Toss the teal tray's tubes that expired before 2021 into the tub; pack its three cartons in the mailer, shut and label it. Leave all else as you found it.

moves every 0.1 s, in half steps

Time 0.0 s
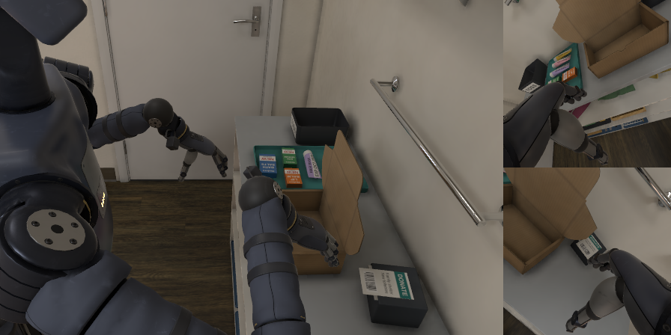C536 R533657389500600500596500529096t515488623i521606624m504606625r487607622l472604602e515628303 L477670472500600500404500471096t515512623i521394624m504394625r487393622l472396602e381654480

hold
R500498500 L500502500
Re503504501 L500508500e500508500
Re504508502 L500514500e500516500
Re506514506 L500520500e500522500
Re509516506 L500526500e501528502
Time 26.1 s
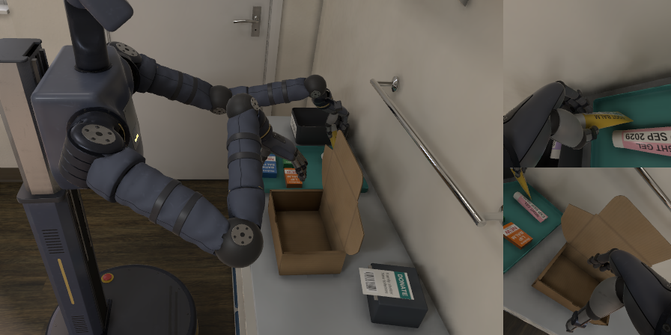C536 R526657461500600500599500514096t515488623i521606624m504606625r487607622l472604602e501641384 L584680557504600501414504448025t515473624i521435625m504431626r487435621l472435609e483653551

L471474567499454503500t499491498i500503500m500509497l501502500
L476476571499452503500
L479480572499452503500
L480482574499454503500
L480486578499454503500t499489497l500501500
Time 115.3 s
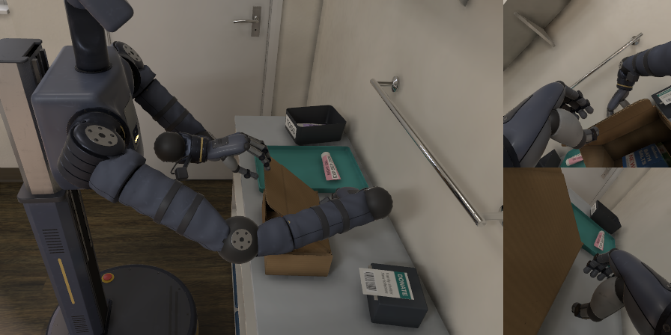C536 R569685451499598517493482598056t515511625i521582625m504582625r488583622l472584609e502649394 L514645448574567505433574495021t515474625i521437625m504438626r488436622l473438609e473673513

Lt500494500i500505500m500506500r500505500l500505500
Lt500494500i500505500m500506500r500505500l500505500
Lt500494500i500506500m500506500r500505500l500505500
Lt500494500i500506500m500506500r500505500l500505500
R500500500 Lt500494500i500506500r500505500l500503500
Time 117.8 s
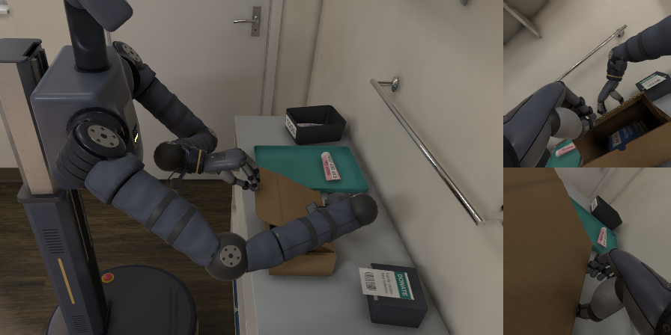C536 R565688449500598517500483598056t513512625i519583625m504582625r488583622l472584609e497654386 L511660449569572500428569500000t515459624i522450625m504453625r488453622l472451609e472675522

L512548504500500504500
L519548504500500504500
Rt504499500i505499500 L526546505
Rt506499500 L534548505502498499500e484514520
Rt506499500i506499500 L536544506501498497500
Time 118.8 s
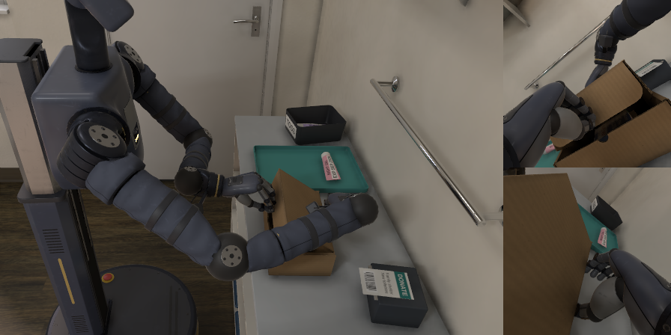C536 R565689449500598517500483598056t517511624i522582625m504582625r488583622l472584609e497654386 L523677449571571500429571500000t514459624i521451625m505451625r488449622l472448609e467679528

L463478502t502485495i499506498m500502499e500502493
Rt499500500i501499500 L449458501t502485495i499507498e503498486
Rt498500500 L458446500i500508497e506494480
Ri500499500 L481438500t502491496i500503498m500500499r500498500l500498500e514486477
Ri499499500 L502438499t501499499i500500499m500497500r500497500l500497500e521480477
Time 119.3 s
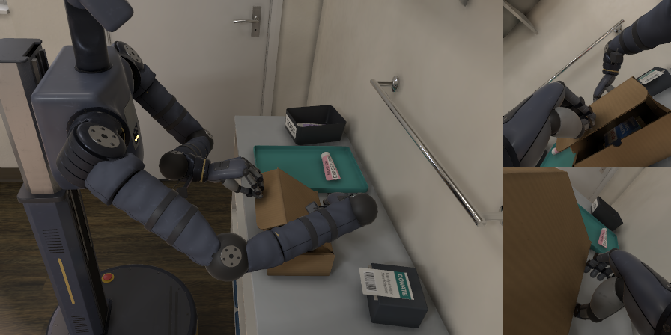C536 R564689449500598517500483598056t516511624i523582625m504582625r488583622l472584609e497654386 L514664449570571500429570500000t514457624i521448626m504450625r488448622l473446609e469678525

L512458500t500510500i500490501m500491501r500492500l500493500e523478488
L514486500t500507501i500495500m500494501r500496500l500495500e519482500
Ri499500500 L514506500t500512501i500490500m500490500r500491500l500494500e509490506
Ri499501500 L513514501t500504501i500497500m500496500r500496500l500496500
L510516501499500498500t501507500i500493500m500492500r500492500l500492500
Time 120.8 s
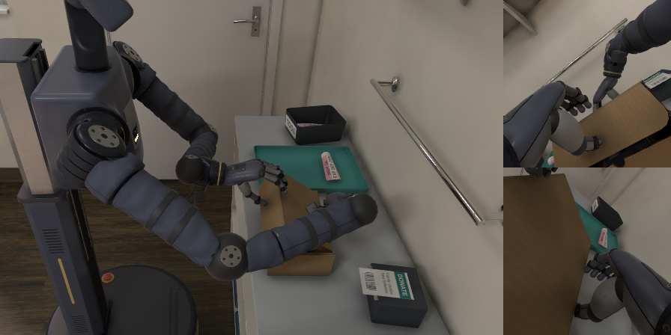C536 R564689449500598517499483598056t515511624i521582625m504582625r488583622l472584609e497654386 L525666449573569500431573500051t515489624i521424626m504423625r488423622l472421610e472675527

L529504501499500506500r500496500e510490501
L531502500500500504500t501507500i500494500m500494500r500494500l500495500
L531502500500500504500t501503500l500496500
L521500499t501500500
L509500499500500500500t500497500
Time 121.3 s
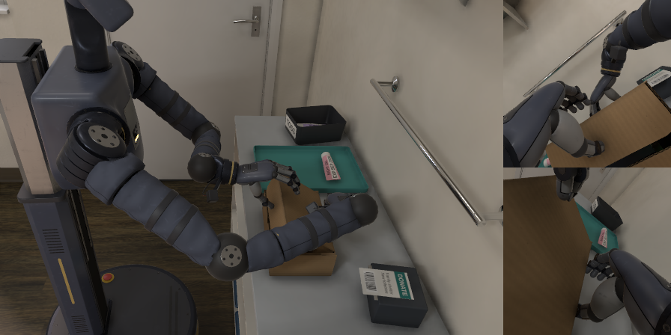C536 R564689449500598517500483598056t515511624i520582625m504582625r488583622l472584609e497654386 L531667449569572500428569500066t515498624i521417626m504417625r487416622l472414610e474673527

L503500501t500495500
Ri501500500 Lt500493500
L503502501498498501500t500492500
L507506500499496513500t500492500e513486494
Rt501501500 L509512499500496523500t500492501i500501500m500501500r500501500l500501500e524474490
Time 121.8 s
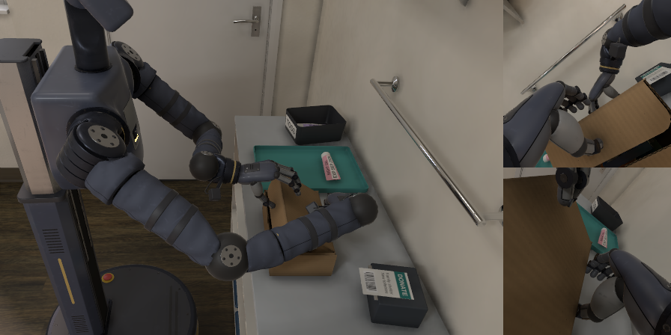C536 R564688449500598517500483598056t515511624i520582625m504582625r488583622l472584609e497654386 L531668449564577501423564498061t515493624i521417626m504417625r487416622l472414610e475672526

L508516497500496526500t500492501i500503500m500502500e525470491
Ri502499500 L505520497499496524500t501491500i500504499m500503499r500506500l500507500e522472493
L502524499500498519500r500506500e517476501
L497528499501498513500t502499500i500500499m500501500r500502500l500501499e515480505
L497530499500500512500i500497500m500499500r500497500l500496499e514480508
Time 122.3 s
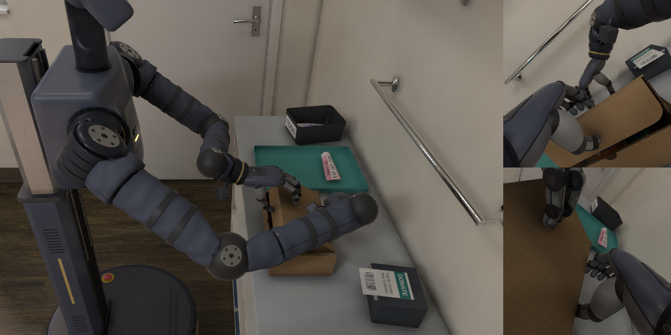C536 R564689449500598517500483598056t515512624i521582625m504582625r488583622l472584609e497654386 L531674449549587502413549497053t514487624i521420625m504420625r488421622l472419609e481665525

Rt501500500 L497530499499500513500t502505501i500494501m500496501r500493500l500493500e513482509
L497526502499500510500t501510500i500490500m500490500r500489500l500490499e510486508
L494520501500500507500t501510500i500492500m500490500e508490505
L490514499499500506500t501508500e503496501
Ri500500501 L487510499500500504500t500502500m500497500
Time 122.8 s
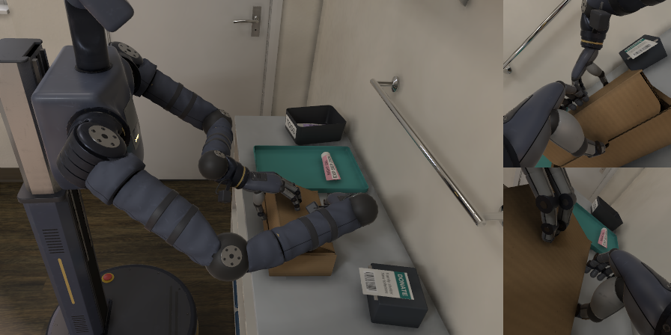C536 R564688449500598517500483598056t515511624i522582625m504582625r488583622l472584609e497654386 L529679449542591501409542496077t516500624i521408625m504408625r487409622l472408608e483661527

L486512500t500498500l500499500
L483516499500500504500
Rt499500500 L483520499500500507500i500503501m500502501
Ri499500499 L485524498500500507500i500504501m500503501
L487528499499500506500i500505501m500504500
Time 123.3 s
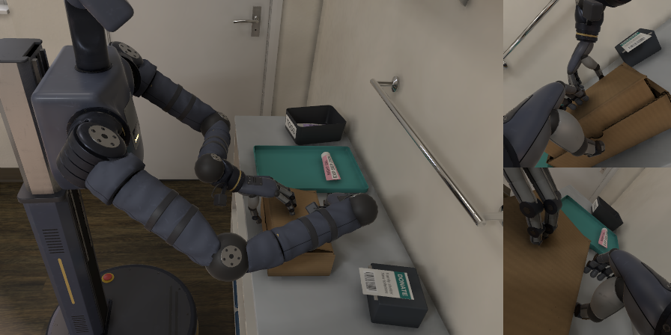C536 R564689449500598517499483598056t515511624i521582626m504582625r488583622l472584609e497654386 L526683449539592502408539496076t516498624i521407625m504406626r487409622l472407608e482664527

L490530499i500506500m500505500
L493530500m500506500
L494524499i500504500
L496516500m500506500
hold
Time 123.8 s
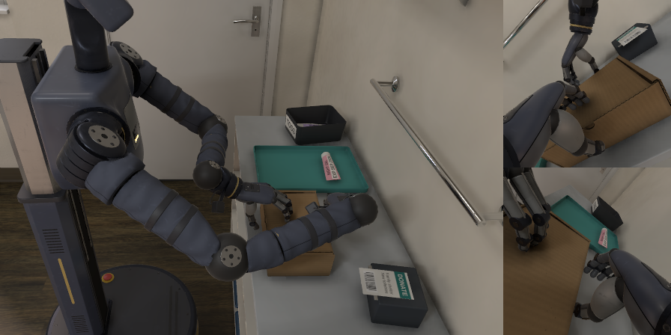C536 R564689449500598517499483598056t515511624i521582625m504582625r488583622l472584609e497654386 L525688449539592501408539496073t516497624i521412625m504408625r487409622l472407608e480666527

hold
R503476498502506499500t500504500i500496500m500496500r500496500l500495500 L497478499i499501500
R506450494504514500500t500512500i500488500m500488500r500488500l500487500 L499450503501504502500t499495500i500505500m500506500r500504500l500504501e524466501
R505430485506524499500t500512500i500488500m500488500r500488500 L507434512501518502500i500505500m500506500l500505501e531452535
R503428475506534499500t500503500i500496500m500497500r500494500l500496500 L513438525501534502500t500495500i500505500m500505500r500505500l500506501e522456569
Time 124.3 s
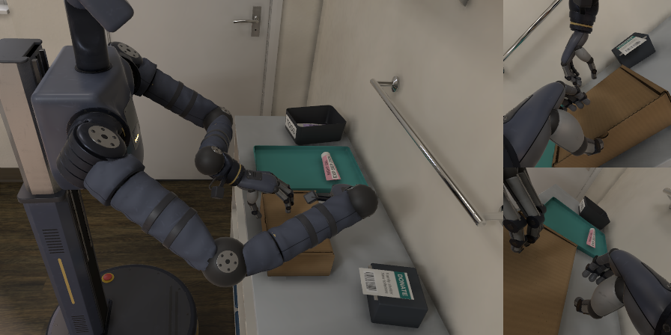C536 R565677447503598520513479597034t515522624i521571625m504571625r488572622l472573609e496653382 L526678450537593499407537505063t515493624i521416625m504415625r487413622l472412609e483661530

R499448465505544497500t501509498i500496499m500498499r500496500l500497500 L516460537501548502500t500495500i500505500m500505500r500505500l500506500e505466598
R493474459507550496500t500501500i500497500m500497500 L519482542501554502500t500495500i500505500m500505500r500505500l500505500e490470617
R490488457507552496500t500503500 L520494544499556503500t500495500i500505500m500505500r500505500l500504500e482466618
R489490455506552494500t500507499i500496500m500498500 L520494544499558503500t500496500i500505500m500505500r500505500l500505500
R490490454506552494500t502524493i500488497m501494498 L520496544501558502500t500496500i500505500m500505500r500505500l500505500
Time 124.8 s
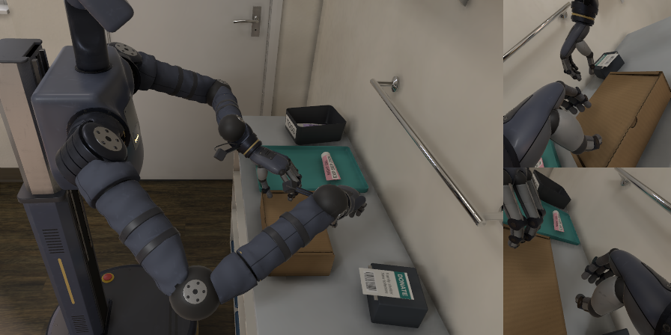C536 R564671436518596520554473579024t515528623i521567625m504569625r488569622l472571609e483654364 L531674461530594482421535550049t515487624i521424625m504423626r488420622l472420609e481651558

R490492457507550496500t500504499i500498499m500498499 L522496543500558500500t500496500i500505500m500505500r500505500l500505500
R489494460507548496500t500492502i500504501m500501501 L521496541498554501500t500496500i500505500m500505500r500505500l500505500
R491494463506544494500 L521496537499548503500t500496500i500505500m500505500r500505500l500505500
R494494468504538495500m500502501 L517496532499542503500t500496500i500505500m500505500r500505500l500505500e502420529
R495496473504532495500 L517496527498534501500t500495500i500505500m500505500r500506500l500505500
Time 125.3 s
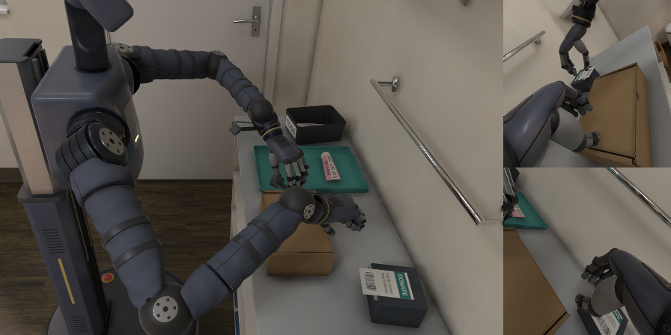C536 R562669425530594516580466550028t515526624i521568625m504569626r488569622l472571609e472654354 L535673470519594471451534580035t515481624i521432625m504431626r488428622l472428609e478633574

R494498475504526495500 L516496525498530501500t500495500i500505500m500505500r500506500l500505500
R495500477503524493500 L514498522501528502500t500495500i500505500m500506500r500506500l500505500
R495504473504530491500 L514498522500530500500t500495500i500506500m500506500r500506500l500505500
R492508465506538482500 L515498524500536500500t500495500i500506500m500506500r500506500l500505500
R492514460508540471500 L510498520500530500500t500495500i500506500m500506500r500506500l500505500
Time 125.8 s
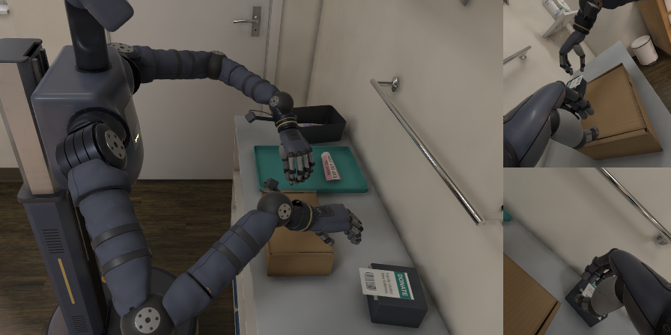C536 R561669417545589509586454523028t515525624i521568625m504569625r488569622l472571609e464659352 L539672476509594467476534591019t515474624i521440626m504440626r488438622l472436609e478633574

R493520459507538462500 L503498508t500495500i500506500m500506500r500506500l500506500
R493526459505532459500 L498500501500504500500t500495500i500506500m500506500r500506500l500506500
R496532463505526455500 Lt500495500i500506500m500506500r500506500l501506500
R499538468502524454500 Lt500495500i500505500m500505500r500506500l501506500
R501542471500520455500 Lt500495500r500505500
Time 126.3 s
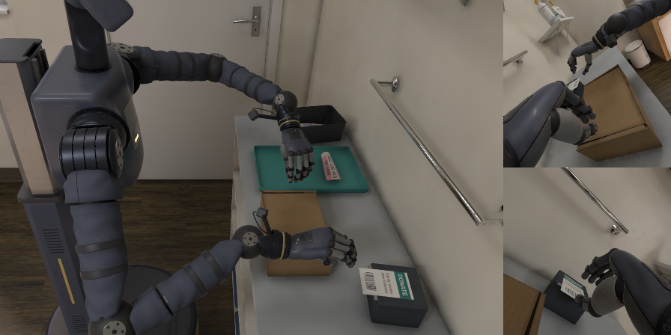C536 R562676406577564497564423499028t515525624i521568625m504569625r488569622l472571609e444681364 L539672477508594466479535591003t515466625i521448626m504448626r487447622l473445609e479634573

R504540476500516458500 Lt500495500
R505538485500510469500 Lt500494500
R508532495499506479500 Lt500494500
R513522494498504482500 Lt500494500
R507528500497502488500 Lt500495498i500503499m500502499
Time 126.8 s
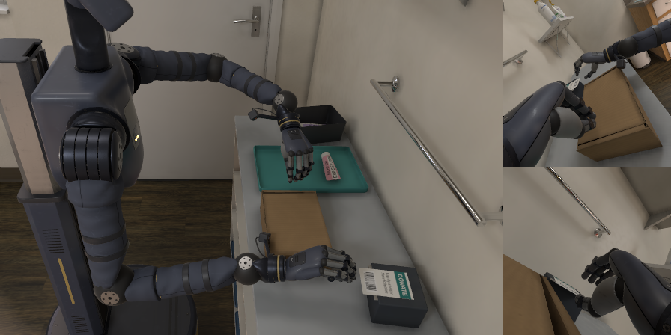C536 R564683402590543491543410495028t515525624i521568625m504569625r488569622l472571609e432698401 L539672477508594467479534592000t515460625i521448626m504449626r487449622l473447609e479634573

R500524504 Lt500492497i500505498
R498510504500500500500 Lt500495498i500504498
Lt500496499
R501500497 Li499503499
hold
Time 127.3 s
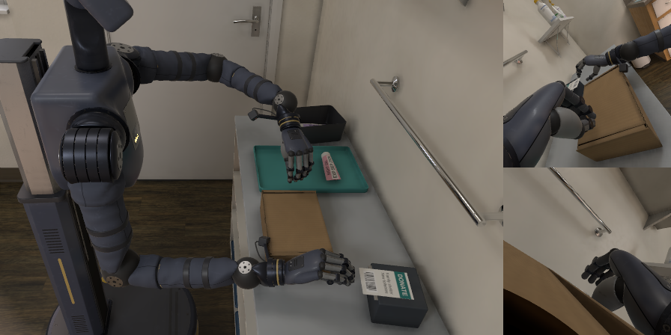C536 R564685403590542491542409496028t515525624i521568625m504569625r488569622l472571609e432699414 L539672477508594467479534592000t515459624i521448626m504450625r487449622l473447609e479634573

hold
R501498502 L501500502
Lt501497499
L500500500
hold
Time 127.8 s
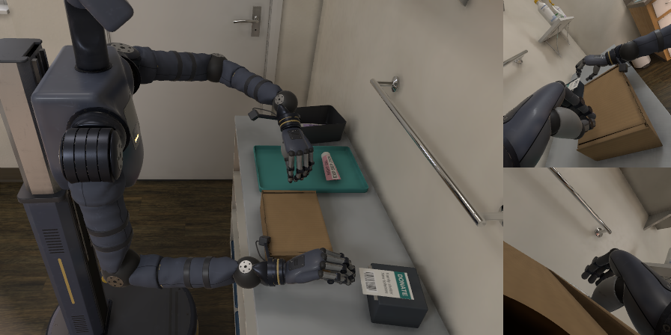C536 R564685403590542491542409496028t515525624i521568625m504569625r488569622l472571609e433699414 L539672477508594467479534592000t515459624i521449626m504450625r487449622l473447609e479634573

hold
R500492500504500507500e497494408
R499492498508500514500e501484346
R496498498509500518500e509474363
R497498499508500516500
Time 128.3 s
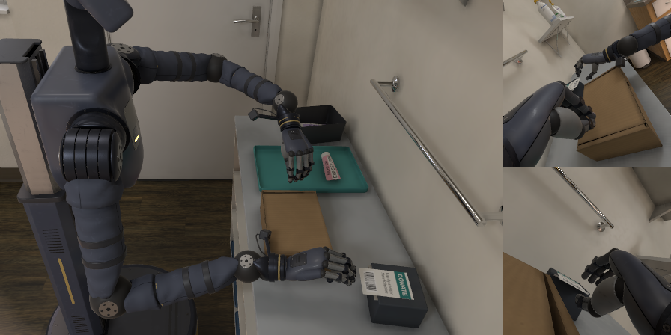C536 R564684403586551494551414491028t515525624i521568625m504569625r488569622l472571609e433696391 L539672477508594467479534592000t515459624i521449626m504450625r487449622l473447609e478635573

R507500503503498512500
R520504502
R531510497
R538512497
R540510496
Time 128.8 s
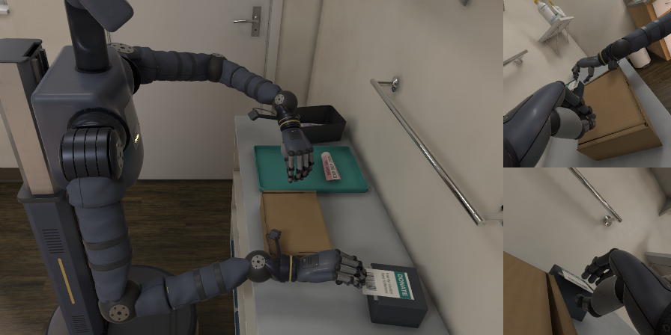C536 R571686403584554495554416491028t515525624i521568625m504569625r488569622l472571609e440694387 L539672477508594467479534592000t515459624i521449626m504450625r487449622l473447609e479634573

R536506497
R527504497
R520500497
R511500498
hold
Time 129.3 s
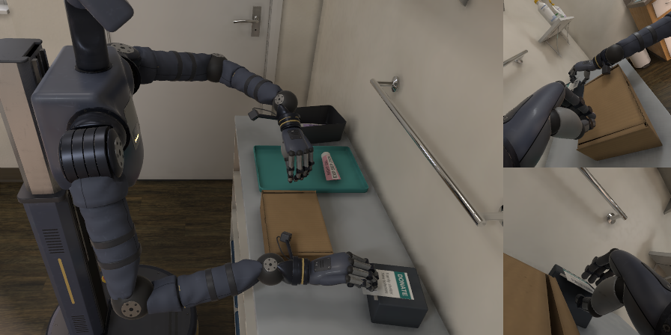C536 R577687402584554495554416491028t515525624i521568625m504569625r488569622l472571609e446693389 L539672477508594467479534592000t515459624i521449626m504450625r487449622l473447609e479634573

hold
Rt500504500i500496500m500496500r500496500l500496500
Rt500505500i500495500m500495500r500495500l500495500
Rt500505500i500495500m500495500r500495500l500495500
Rt500504500i500495500m500494500r500495500l501495500
Rt500504500i500495500m500495500r500495500l501495500
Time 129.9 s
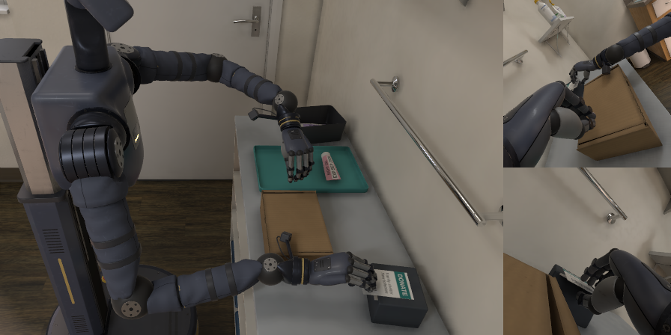C536 R577687402584554495554416491017t516530624i521563626m504563626r488563622l472565609e446693389 L539672477508594466479534591000t515459624i521449626m504450625r487449622l473447609e479634573

Rt499504500i500494500m500494500r500495500l500495500
Rt499504500i500494500m500494500r500495500l500495500
Rt500504500i500494500m500494500r500495500l500495500
Rt500504500i500494500m500494500r500494500l500495500
Rt500505500i500495499m500499499r500494500l500495500
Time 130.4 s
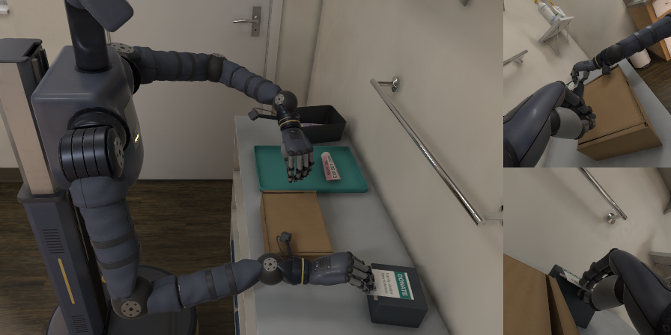C536 R577687402584554495554416491005t515535625i521554626m504555626r488555622l472557609e446693389 L539672477508594466479534591000t515459624i521449626m504450625r487449622l473447609e479634573

R500500500t500506500l500496500
Rt501504499m500496498r500494500l500494500e501498494
Rt501508497i500495498m500495499r500498499
Rt502512495i499493498m500495499r500496498
Rt502514495r501496498
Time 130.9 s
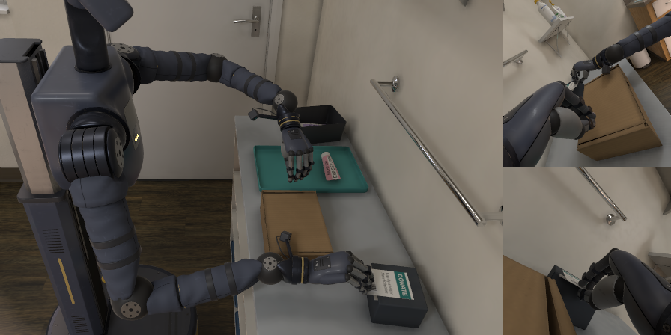C536 R576687402584554494553416491001t515537625i521552625m504553626r487552622l472550609e446693388 L539672477508594466479534591000t515459624i521449626m504450625r487449622l473447609e479634573

Rt502512496r501497499
Rm501495498
Rr501496498
hold
R500504500t501510497r500497498
R497492499
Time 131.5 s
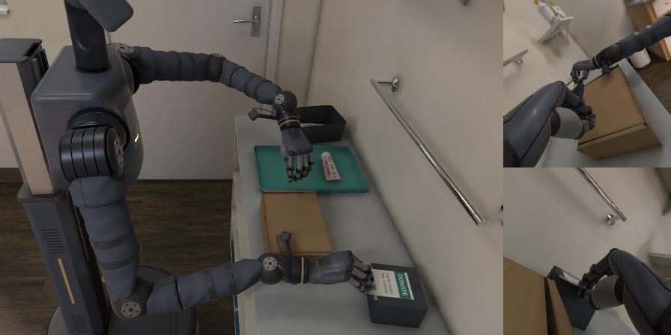C536 R576686402584554494553416491000t515538624i520551626m504553626r488551622l472549609e446693388 L539672477508594466479534591000t515459624i521449626m504450625r487449622l473447609e479634573

R493476500
R487458501500500496500
R480442503497500492500
R480432503495502489500e499492479
R483428503493502485500
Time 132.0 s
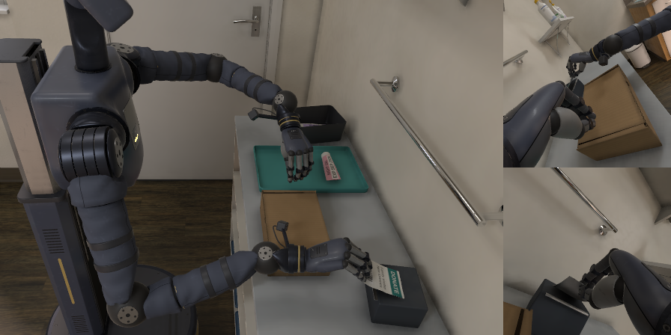C536 R573674402587549493549413492000t515540624i520551626m504551625r488549620l472549609e446691383 L539672477508594466479535591000t515459624i521449626m504450625r487449622l473447609e479634573

R487438501493500485500
R490452499494500490500
R494474501497500495500
R498490501
hold
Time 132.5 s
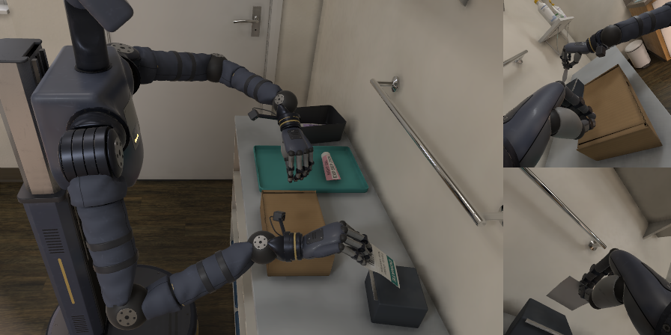C536 R571663403590542491542409496000t515540624i520551626m504551625r488549620l472549609e446690381 L539672477508594466479534592000t515459624i521449626m504450625r487449622l473447609e479634573

R500500500
hold
hold
hold
R499502498
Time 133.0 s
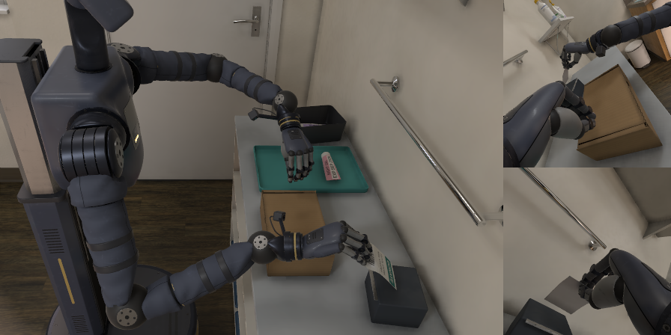C536 R571663403590542491542409496000t515540624i520551626m504551625r488549620l472549609e446691381 L539672477508594466479534592000t515459624i521449626m504450625r487449622l473447609e479634573

hold
hold
hold
R486498518500498500500
R468498539500496500500t500507497r500501501
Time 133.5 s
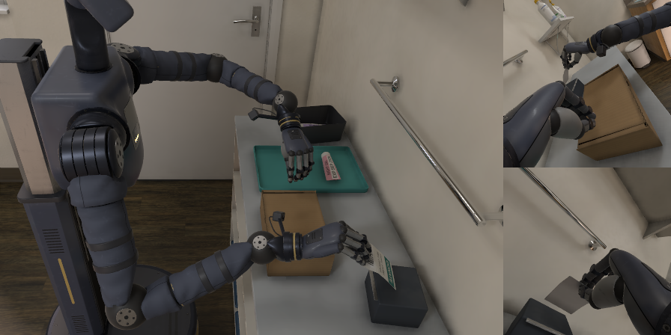C536 R570663404590542492542409496000t515540624i520551626m504551625r488549620l472549609e445691381 L539672477508594467479534592000t515459624i521449626m504450625r487449622l473447609e479634573

R451498561500494500500e471510514
R441496575500492500500e466512517
R436498582500490500500e462514526
R434498586500490500500t500508498i500494498r500499500e461516532
R433496589500490500500e461516536
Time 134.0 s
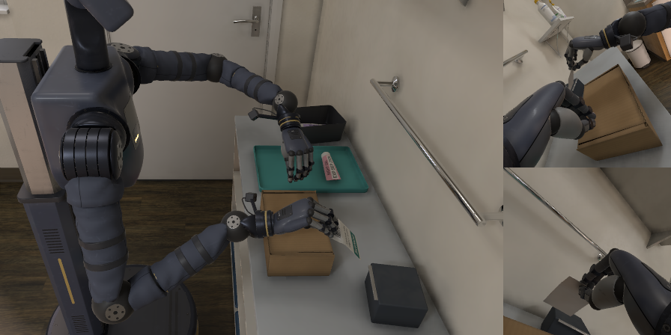C536 R554663424591542498542409499000t515539623i520551625m504551625r488550621l472549609e435695387 L539672477508594466479534592000t515459624i521449626m504450625r487449622l473447609e479634573

R434498586500492500500e461514539
R438498579500492500500t500509497m500496498r500499500e461510536
R447502566500492500500e464508532
R461512548500494500500e466506526
R476524529e475500506
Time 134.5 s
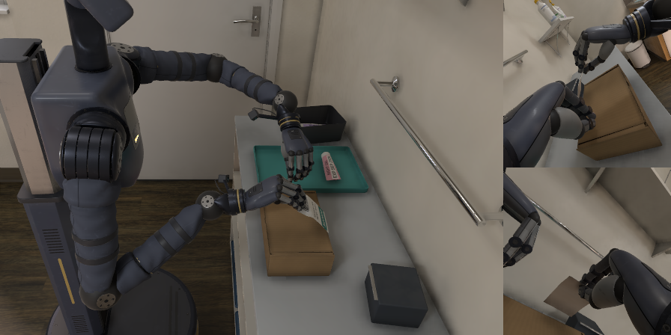C536 R539663444590542504542409502000t515540624i521551626m504551625r488548621l472549609e425697397 L539672477508594466479534591000t515459624i521449626m504450625r487449622l473447609e479634573

R484534512500498500500e481496488
R488538503e476496489 L501502494
R483536499e467498497 L507504474
R478534499 L518508449
R479536497 L528512421e544500430
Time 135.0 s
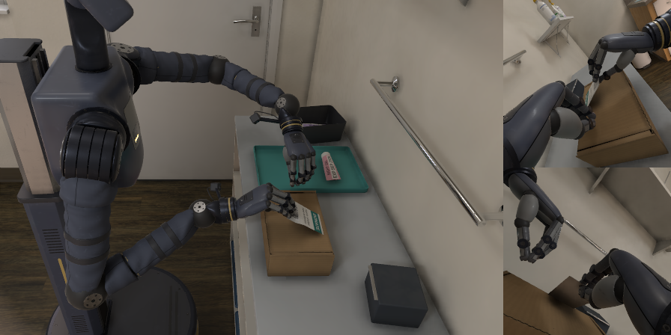C536 R534673445590542505542409503000t515540624i521551626m504551625r488548621l472549609e417696396 L541673472508594466479534592000t515459624i521449626m504450625r487449622l473447609e482635569

R482536497 L536516402e548502411
R485538498 L536516402e542504408
R487534499 L531518414500498500500e529506418
R493520500 L521524442
R498506501 L510532470
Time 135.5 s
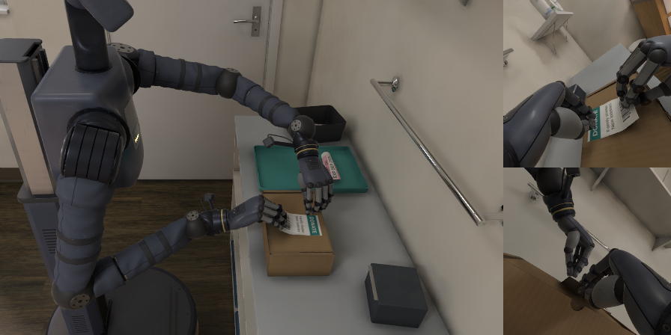C536 R530681445590542505542409503000t515540624i521551626m504551625r488548621l472549609e412695395 L549678449507594467479534592000t515459624i521449626m504450625r487449622l473447609e491636547

L505536490
Rt500506498i500495498r500499500 L501534497
R500496500t500502499i500498499m500499499 L500524500
R500494500t500499500i500501500m500501500r500501500l500501500 Lt500495498i500508497m500504499r500504500l500504500
R502494499t500498500i500503500m500503500r500503500l500503500 Lm500504499
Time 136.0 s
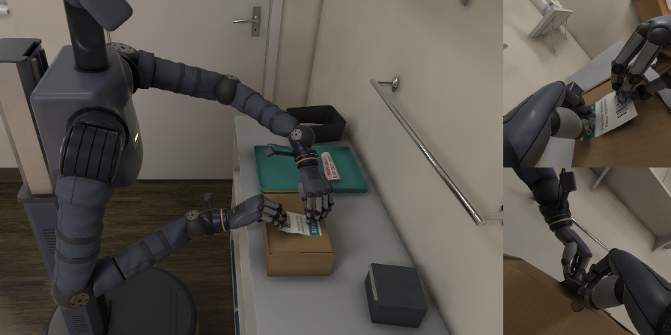C536 R530681445590542505542409503000t515538624i521551625m504551625r488548622l472549609e412695395 L550683448508594466478535591000t515457623i521448626m504450625r487450622l473447609e491640544

R502492499t500497500i500504500m500504500r500505500l500504500
R502492499t500496500i500505500m500505500r500505500l500505500
R499494498t500493500i500509500m500508500r500511500l500510500 Lt500497499
R499496498t500493500i500507500r500509500l500507500 Li499507498
Rr500507500l500507500
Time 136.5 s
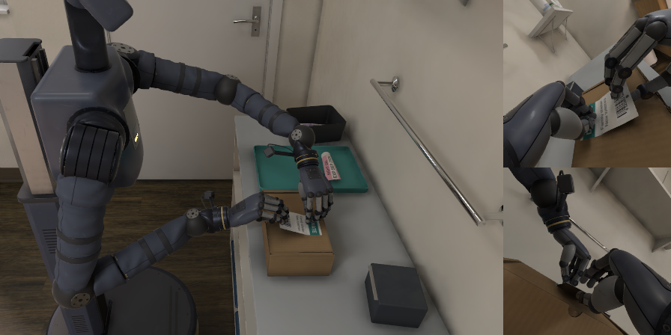C536 R530679445590542505542409503015t515530625i521560625m504560625r488559621l472559609e412695395 L550683448508594466478535591000t515457623i522449626m504452625r487453622l473451609e491640544

Rt500497499l500504500
Rt500499499 Li499506498
Rt500500499 Lt500498498
Rt500502500m500500501 Lt499498498
hold
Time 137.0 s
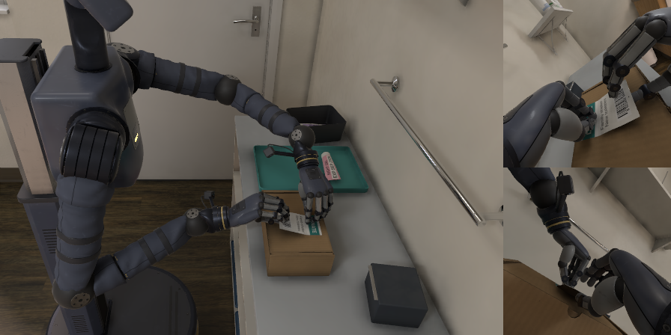C536 R530679445591542505542409503019t515527624i521561625m504562625r487562621l472563609e412695395 L550683447508594466478535591000t515458622i523450626m504452625r487453622l473451609e491640544

Rt500502500
R487500499t500502500 Lt500496499
R470498497t500499500i500503500m500503500r500504500l500504500 Li498506498
R459494490t500489499i500512500m500512499r500511500l500511500
R457490480501498502500t500486499i500512500m500512500r500511500l500511500 Lt499496500
